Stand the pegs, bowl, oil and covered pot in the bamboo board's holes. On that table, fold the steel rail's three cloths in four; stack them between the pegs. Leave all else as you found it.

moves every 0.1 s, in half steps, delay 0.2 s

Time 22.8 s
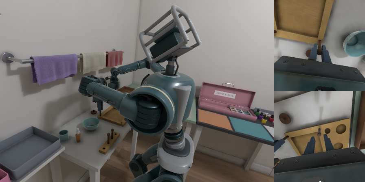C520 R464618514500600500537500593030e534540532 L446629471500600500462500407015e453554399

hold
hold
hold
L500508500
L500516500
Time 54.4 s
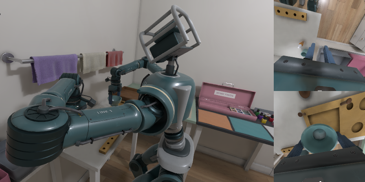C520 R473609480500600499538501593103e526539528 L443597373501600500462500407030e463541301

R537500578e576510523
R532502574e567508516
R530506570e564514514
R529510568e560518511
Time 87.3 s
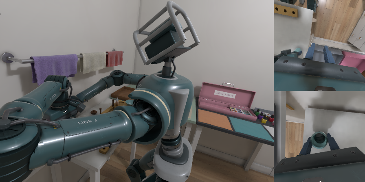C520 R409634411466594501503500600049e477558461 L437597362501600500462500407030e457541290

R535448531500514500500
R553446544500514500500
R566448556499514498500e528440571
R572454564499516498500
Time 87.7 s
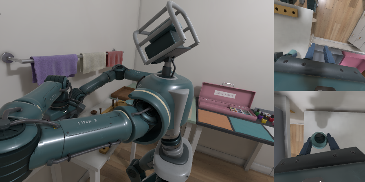C520 R414624415466594504511500599049e478550466 L437597362501600500462500407030e457541289

R574466567500516500500
R570476569502516499500
R567484571501520497500
R562490571499524498500
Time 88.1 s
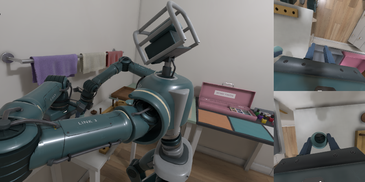C520 R429615428466594507522501598049e485539482 L437597362501600500462500407030e457541289

R563496573500526500500
R564496575502526499500
R563496577502524499500e556480554
R565496581500524500500
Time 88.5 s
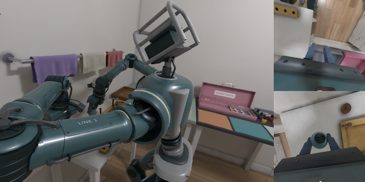C520 R442613443468594512538501592049e495534495 L437597362501600500462500407030e457541289

R566496583500524500500
R564496584501526497500
R560498584501526497500
R556498586500526500500
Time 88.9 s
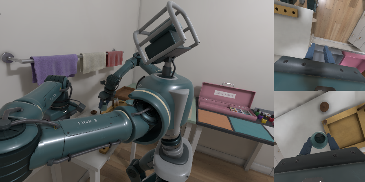C520 R456612460470594518554501584049e508532507 L437597362501600500462500407030e457541289

R552498586500524500500
R548498586500524500500e585510537
R543500586502524499500e585510532
R537500587502524499500e584528530
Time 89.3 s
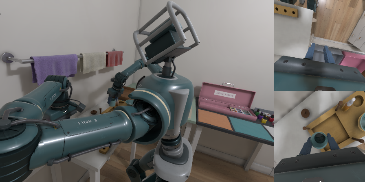C520 R468611478475594523568501573049e526534518 L437597362501600500462500407030e457541289

R532500594500522500500e589544528
R526502601500520500500
R523502603500520500500
R518502603502522499500e560536507
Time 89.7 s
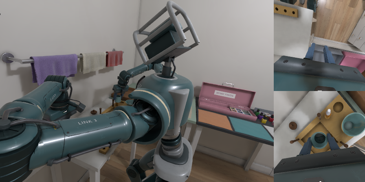C520 R476611498479594526580501560049e544540525 L437597362501600500462500407030e457541289

R515504601502522499500
R511506594500520500500
R508506579501520502500
R505508565501520502500
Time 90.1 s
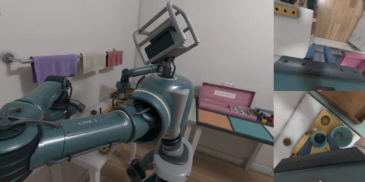C520 R480612519484594530588500547049e558547526 L437597362501600500462500407030e457541289

R500510547502516499500
R498516535500512500500
R496526527500508500500
R496536522500506500500
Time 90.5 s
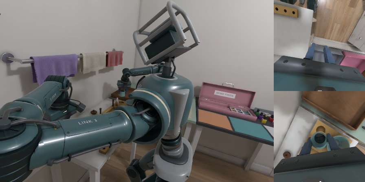C520 R481614532488594532593500536049e561549526 L437597362500600500462500407030e457541289

R494544519500504500500
R496548514500504500500
R496542509
R497530504500502500500
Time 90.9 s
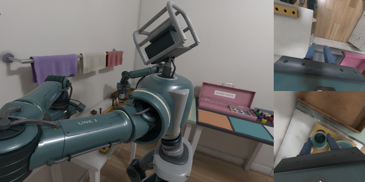C520 R480623537489594532595500532049e558550527 L437597362500600500462500407030e457541290

R498516501
hold
hold
hold
